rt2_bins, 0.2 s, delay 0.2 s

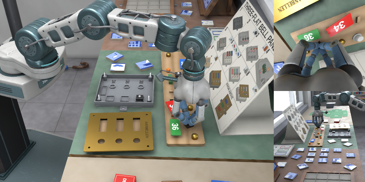R 745 -85 39, 0 0 -100, 70 71 0, 5, tips 0 -12 156, 12 0 156, 0 12 156, -12 0 156. Base. Camera 890 -867 725, -30 75 -59, 93 35 -3

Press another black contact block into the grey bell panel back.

0 133 127 128 128 128 128 255 128 129 127 127 128 127 128 126 127 130 128 127 128 128 128
